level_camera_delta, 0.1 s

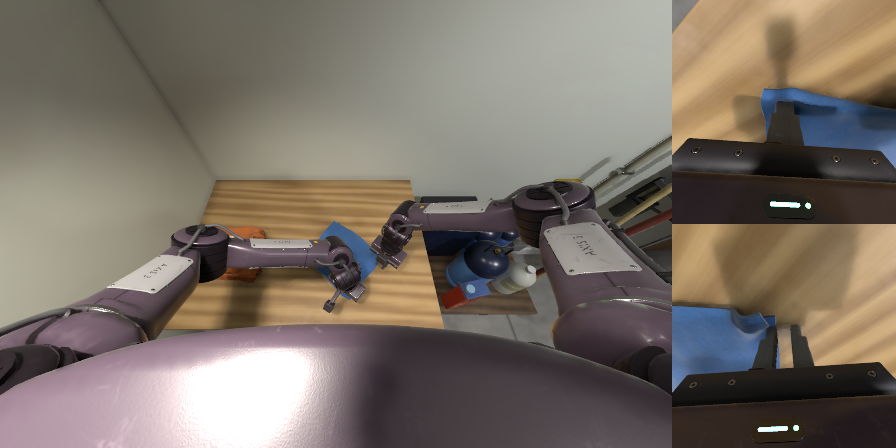R 167 781 311, -7 100 -6, 76 1 -64, 16. L 40 778 215, 7 99 9, -76 0 65, 0. Base. Head 0 58. Camera 1238, 0 85 53, 100 0 0

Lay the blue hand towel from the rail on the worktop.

R503504499499500499499 L496502496499500501500 B500500500
